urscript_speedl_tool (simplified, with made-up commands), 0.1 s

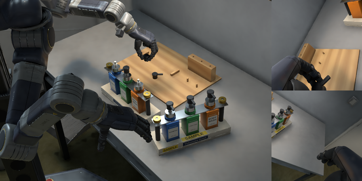R -90 776 763, 0 100 0, 92 0 38, 96, tips 15 -12 123, 21 106 124, 4 106 125, -13 107 122, -28 104 102. L -29 1002 1458, 0 100 1, -100 0 8, 15, tips 15 -31 124, 24 -60 125, 6 -61 125, -10 -43 56, -22 -42 51. Base. Camera 1160, -5 63 78, 100 7 0

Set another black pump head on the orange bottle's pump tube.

right: speedl(in_tool([-0.003, 0.003, 0.002, 0.00, 0.00, 0.00]), a=5)
right: rq_move(0)
right: set_thumb([0.000, 0.000, 0.000])
right: set_index([0.000, 0.000, 0.000])
right: set_middle([0.000, 0.000, 0.000])
right: set_ring([0.000, 0.000, 0.000])
right: set_little([0.000, 0.000, 0.000])
left: speedl(in_tool([0.189, -0.003, -0.071, 0.00, 0.04, 1.05]), a=5)
left: rq_move(254)
left: set_thumb([0.000, 0.000, 0.000])
left: set_index([0.000, 0.000, 0.000])
left: set_middle([0.000, 0.000, 0.000])
left: set_ring([0.000, 0.000, 0.000])
left: set_little([0.000, 0.000, 0.000])
set_base([0.000, 0.000, 0.00])
